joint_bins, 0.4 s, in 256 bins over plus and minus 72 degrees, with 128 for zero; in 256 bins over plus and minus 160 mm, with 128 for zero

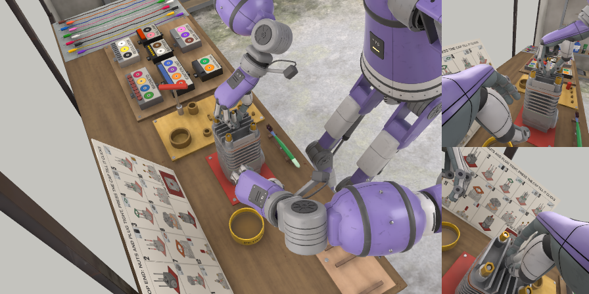R joints 120 24 -105 121 50 -82 103, 462 4 217, 5 0 -100, 100 2 5, 9, tips 9 33 123, 23 56 125, 0 57 125, -11 43 55. L joints 77 54 -55 81 123 -71 -27, 487 179 214, -40 -48 -78, -64 76 -14, 49, tips 15 -15 124, 24 -78 126, 6 -79 125, -10 -41 66. Torso joints 467. Base. Camera 678 537 891, -18 -57 -80, -89 44 -11

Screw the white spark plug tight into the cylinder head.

128 128 128 128 128 128 128 24 118 102 139 132 142 134 124 142 136 128 128 128 128 128 128 128 128 128 128 130 128 128 128 128 128 128 128 128 128 128 128 128 128 128 128 128
